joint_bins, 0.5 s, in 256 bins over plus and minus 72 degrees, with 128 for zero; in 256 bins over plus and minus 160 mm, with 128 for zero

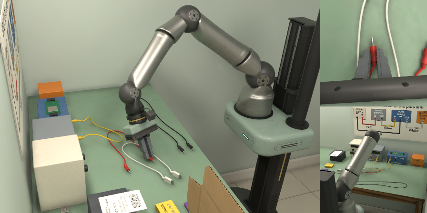R joints 21 50 40 93 -6 52 -102, 559 150 21, -19 40 -90, 90 43 0, 10. Torso joints 473. Base. Camera 874 1077 743, -31 -82 -48, -94 33 4

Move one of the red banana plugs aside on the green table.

128 129 128 128 128 127 128 60 128 128 128 128
